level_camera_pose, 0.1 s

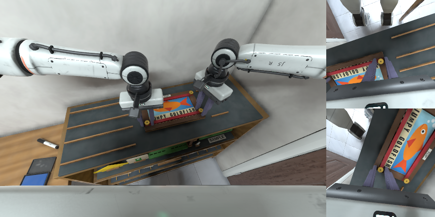R 167 440 310, 0 100 0, -52 0 85, 30. L -66 440 247, 0 100 0, -99 0 -13, 30. Base. Head 0 54. Camera 487, 0 81 58, 100 0 0
R542610327500600500448500585030 L484610312500600500401500487030 B500500500 E500500

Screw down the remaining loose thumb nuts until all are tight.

R542610327500600500448500585000 L484610312500600500401500487000 E499500
